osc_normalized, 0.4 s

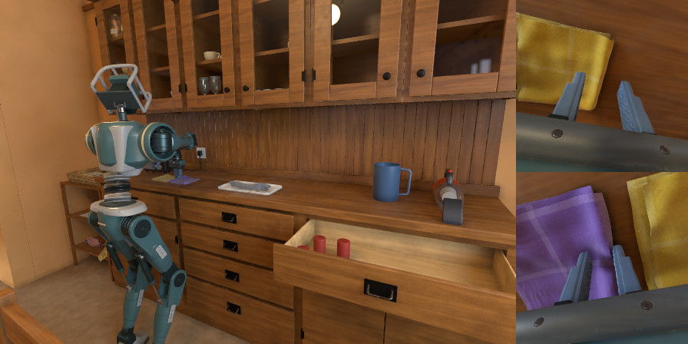R 480 143 207, 0 0 -100, 4 100 0, 26. L 458 328 269, 0 0 -100, 0 100 0, 40. Base. Camera -829 -1259 599, 84 50 -20, 51 -86 -3

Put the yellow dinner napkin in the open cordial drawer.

[-0.001, -0.008, -0.030, 0.012, -0.007, 0.000, 0.63, 0.000, 0.000, 0.000, 0.000, 0.000, 0.000, 0.28, 0.000, 0.000, 0.000]
